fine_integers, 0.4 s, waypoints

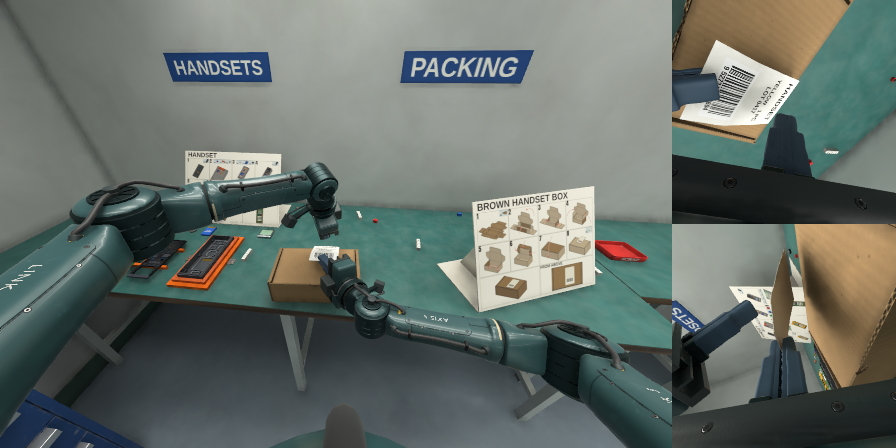R 544 48 139, 85 50 -15, -18 1 -98, 0. L 618 50 168, 38 0 -93, 87 35 35, 0. Base. Camera 117 3 549, 82 2 -57, 3 -100 0
54442,4832,13877,-14890,9555,-6910,28,61773,4964,16756,16072,23061,3193,0,0,0,0

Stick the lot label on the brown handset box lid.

53974,5023,11582,-15023,9274,-6657,12,63476,5142,11884,16116,23125,3126,0,3,-8,0
